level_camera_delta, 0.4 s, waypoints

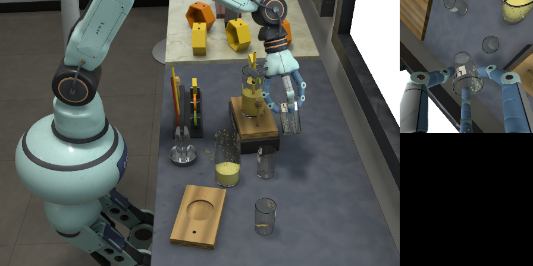R 203 777 1053, 20 88 -43, -5 45 89, 45, tips 0 -31 146, 27 15 146, -27 15 146. Base. Camera 997, -2 63 78, 100 4 0

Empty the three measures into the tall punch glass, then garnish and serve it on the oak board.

R554499580518505499486t501520492i478486490m521488491 B500500500
